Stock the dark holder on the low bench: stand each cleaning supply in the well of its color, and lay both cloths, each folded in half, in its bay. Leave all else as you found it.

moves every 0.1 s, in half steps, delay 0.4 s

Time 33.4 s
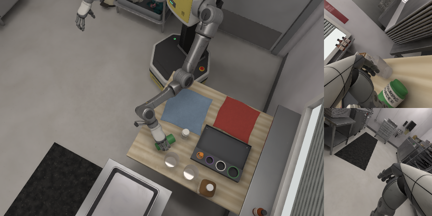C568 R392841536500600500439500421104t509490633i525612635m506613635r489613631e433805640 L515870340529596495455518588083t510499634i525399636m507399636r489399632e548836432

L509538504t500497500i500504500m500505500r500504500
L509550502500502500500i500504500
L504548501i500504500r500503500
L502546501t500498500
L500538502t500498500
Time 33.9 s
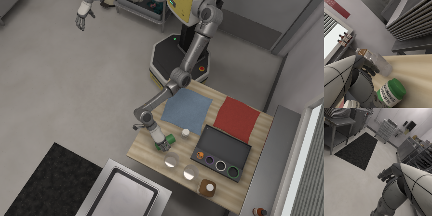C568 R392841536500600500439500421104t509490633i525612635m506613635r489613631e433805640 L515874340530595497451518585083t510499634i525400636m507400636r489400632e544832431

L500522502i500501500m500501500
Lt500492500i499505500m500503499
Lt500500499i499500500m500500499
Lt500498500i500502500m500501500
L502498501t500501500i501501500m500502501r500501500
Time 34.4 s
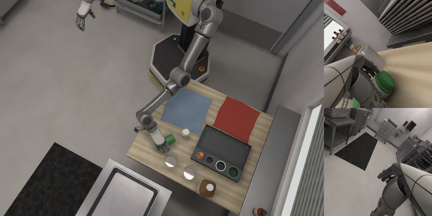C568 R392841536500600500439500421104t509490633i525612635m506613635r489613631e433805640 L516886340530595497451518586075t511495634i525404636m507404636r489403632e543834433

Lt501496500i501504500m500505501r500504500
Li500504500m500505500
L502498501t501496500i500505500m500505500r500504500
Lt501496500i500505500m500505500r500505500
Lt501496500i500505500m500505500
Lt501496500i500505500m500505500r500505500
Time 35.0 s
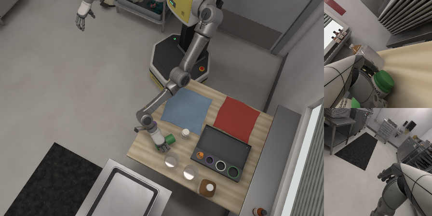C568 R392841536500600500439500421104t509490633i525612635m506613635r489613631e433805640 L516887340530595497451518586066t512491634i525409636m507409636r489405632e543834433

Lt501496500i500505500m500506500r500505500
Lt500501500i500502500m500501500r500505500
Lt501490499i499505499m500503499r500507500
Lt502478497i499510498m500505498r500506500
Lt502469494i499515497m500508498r500504499
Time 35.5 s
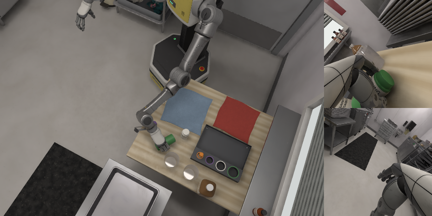C568 R392841536500600500439500421104t509490633i525612635m506613635r489613631e433805640 L516887340530595497451518586054t513486634i525416636m507415636r489412632e543834433

Lt502470494r500505499
Lt502469494i499516497m499510498
Lt502470494r500505499
Lt502470494
Lt502470493
Lt502470493
Lt502470493
Lt502470493
L500496502t502470494
Lt502470494
Lt502470493
Lt502470493
Lt502470493m500509498
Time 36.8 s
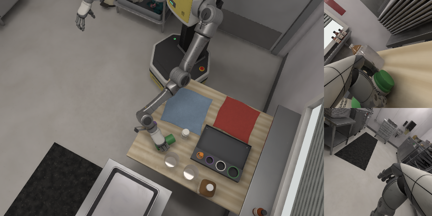C568 R392841536500600500439500421104t509490633i525612635m506613635r489613631e433805640 L516887340530595497451518586050t513484634i525418635m506417635r489417631e543834433

L502482501t502470493
L502454501500500502500t502470493
L506426499t502470493
L512404497499500502500t501470493
L519394495497502505500t501470493e528494481
L529392493496502509500t501470493m500510497
L542400488495500514500t501470493
L559408482492500518500t501470493
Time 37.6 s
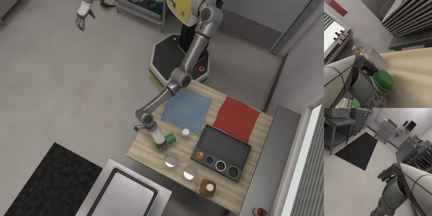C568 R392841536500600500439500421104t509490633i525612635m506613635r489613631e433805640 L516878340529596497451517586050t513484634i525418635m507417636r489417631e545835432

L575422478491502525500t501470493
L587442475488502529500t501470493
L594464473487500530500t501470493
L598484473485500530500t501470493
L598494471483502533500t501470493
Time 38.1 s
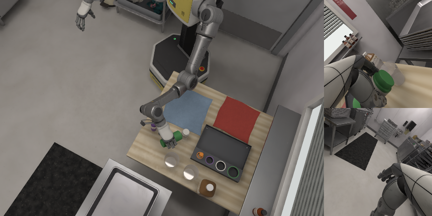C568 R392841536500600500439500421104t509490633i525612635m506613635r489613631e433805640 L525852337518598491451517585050t513484634i525418635m507417636r489417631e556835428

L596500471483502533500t501470493e574526517
L596502471485500532500t501470493e570522518
L596502471483500531500t501470493e562520520
L596502471483498531500t501470493e556518522
L594504470483498533500t501470493e552514521
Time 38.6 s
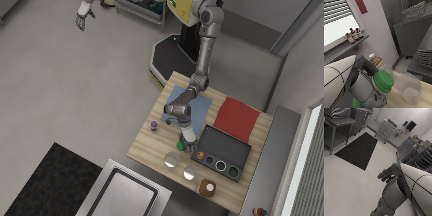C568 R392841536500600500439500421104t509490633i525612635m506613635r489613631e433805640 L548844329488597479448512585050t513484634i525418635m507417636r489417631e575842430

L594506470483498533500t501470493
L594506470483498531500t501470493
L593506468481498531500t501470493
L593506468481498533500t501470493
L591506468483498533500t501470493
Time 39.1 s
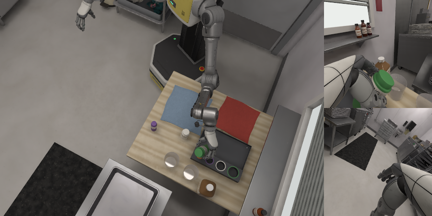C568 R392841536500600500439500421104t509490633i525612635m506613635r489613631e433805640 L572845319460585465445508583050t513484634i525418635m507417635r489417631e593847435

L591508466483496531500t501470493
L589512467481496531500t501470493
L589516467481496531500t501470493
L587526467483496531500t501470493
L584538466483496531500t501470493
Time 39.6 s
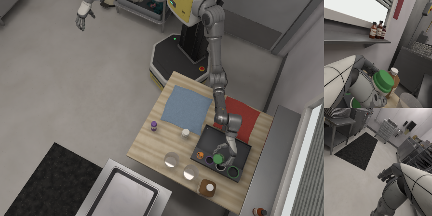C568 R392841536500600500439500421104t509490633i525612635m506613635r489613631e433805640 L596847310437562453443504582050t513484634i525418635m507417635r489417631e605847437

L570546473485496524500t501470493
L546548485491496514500t501470493
L521538495497498507500t501470493
L506518499500498502500t501470493
Lt501470493
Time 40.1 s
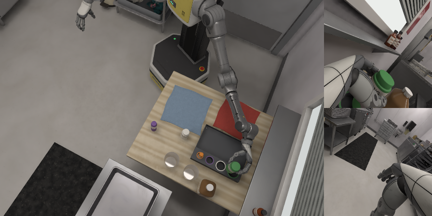C568 R392841536500600500439500421104t509490633i525612635m506613635r489613631e433805640 L618852299424532444441501581050t513484634i525418635m507417635r489417631e617838433

Lt501470493
Lt500470493
Lt500470493
Lt500470493
L499494504t500470493
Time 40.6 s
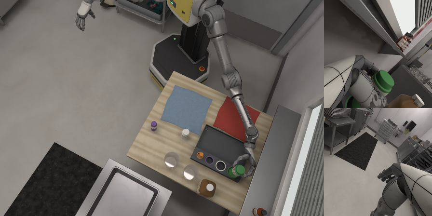C568 R392841536500600500439500421104t509490633i525612635m506613635r489613631e433805640 L625860297423524441439500579050t513484634i525418635m507417635r489417631e619830427

Lt500470493
Lt500470493
Lt500470493
Lt500470493
Lt500470493
Lt500470493e490498494
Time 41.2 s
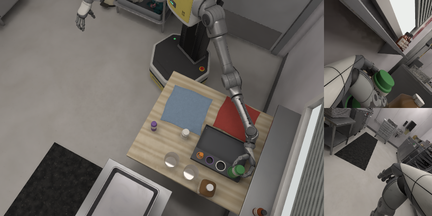C568 R392841536500600500439500421104t509490633i525612635m506613635r489613631e433805640 L625860297423525441439500579050t513484634i525418635m507417635r489417631e619831428

Lt500470493e481498490
Lt500470493
L501496504501500496500t500470493e488502495
L503496503503500493500t500470493e492504500
L503498503503500493500t500470493
L501502504t500470493
L501504504t500470493
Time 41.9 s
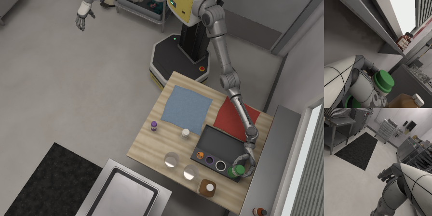C568 R392841536500600500439500421104t509490633i525612635m506613635r489613631e433805640 L625860297423524441439500579050t513484634i525418635m507417635r489417631e617831427

L501508504t500470493
L500510502t500470493
L500512502t500470493
L500518502t500470493
L500522502t500470493
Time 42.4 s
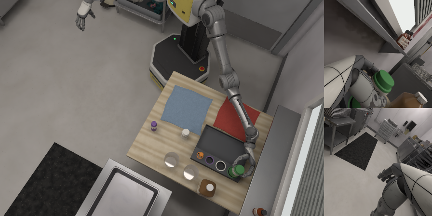C568 R392841536500600500439500421104t509490633i525612635m506613635r489613631e433805640 L625861297424529442439501579050t513484634i525418635m507417635r489417631e616831427

L499522502t500470493
L499516506t500470493e513444470
L499508506t500470493e512458481
Lt500470493e504482491
Lt500470493
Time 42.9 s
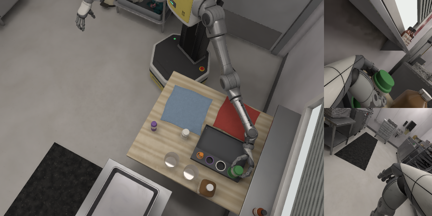C568 R392841536500600500439500421104t509490633i525612635m506613635r489613631e433805640 L625867297424528441439501579050t513484634i525418635m507417635r489417631e616827424

L500492502500500500500t500470493
L501494504t500470493
Lt499470493
L501496504t499483498i499509499m500505499r500502500
Lt500498500i500501500m500501500r500501500
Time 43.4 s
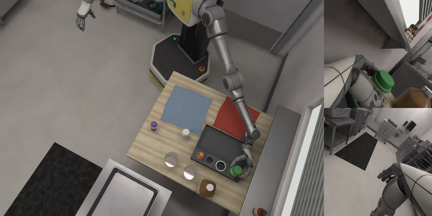C568 R392841536500600500439500421104t509490633i525612635m506613635r489613631e433805640 L625870297424528441439501579050t513484634i525418635m507417635r489417631e618819420

L499498504t500501500i500499500m500499500r500499500
hold
L501492506t500500499i500499500m500499500r500498500e492534516
L514482517i500499500m500499500e483576541
L525476527t499503500i500495500m500495500r500495500e489580550
L530466538501500498500t499506500i500491500m500492499r500492500e501574555
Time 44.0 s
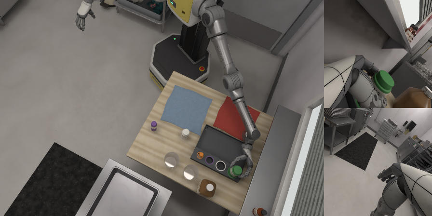C568 R392841536500600500439500421104t509490633i525612635m506613635r489613631e433805640 L625870297424528441439501579054t513486634i525417635m507416636r489416631e618819420

L522452557503502495500t499508501i500488500m500490500r500490500e506578570
L506448577507504488500t499505500i500492500
L487460593512508481500i500497500
L474474605515512476500
L468484608514512474500
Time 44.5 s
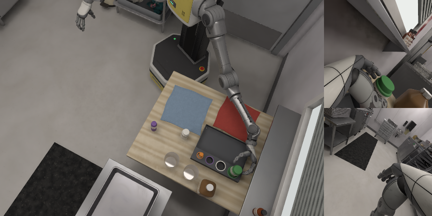C568 R392841536500600500439500421104t509490633i525612635m506613635r489613631e433805640 L630864304424531442440501580065t512491634i525409635m507409635r489409631e617835430

L466488607514514474500e506542577
L461490606516514472500e497536564
L456492601517514469500e497528558
L448494593517516469500e504520550
L436494579517516467500
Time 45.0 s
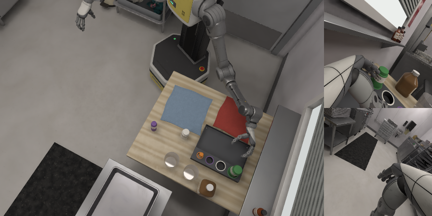C568 R392841536500600500439500421104t509490633i525612635m506613635r489613631e433805640 L626857330430553452445503583074t511494634i525404635m507404636r489404631e619854454

L425494563517516467500
L413494547517516467500
L405494531514514466500
L395494517514514466500
L387496502513514466500
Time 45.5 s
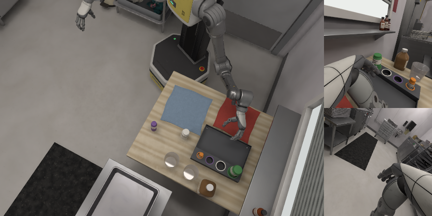C568 R392841536500600500439500421104t509490633i525612635m506613635r489613631e433805640 L612856355446578468455505589074t511494634i525404635m507404636r489404631e618862469

L383496491513514466500
L381496483511512467500
L382498481509510469500
L384504480507510470500
L395510484506510472500
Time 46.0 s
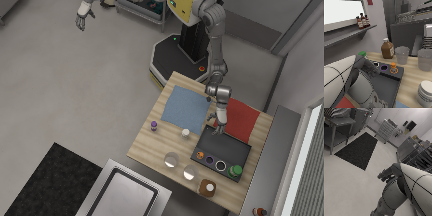C568 R392841536500600500439500421104t509490633i525612635m506613635r489613631e433805640 L586855361470594483467507594074t511494634i525404635m507404636r489404631e612862464

L419518486505508478500
L447520492503506485500
L477510497
hold
L500498502500500502500
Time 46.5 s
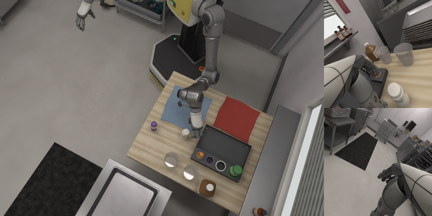C568 R392841536500600500439500421104t509490633i525612635m506613635r489613631e433805640 L557857356498600491477508597074t511494634i525404635m507404636r489404631e595857448

hold
hold
hold
hold
L504500499
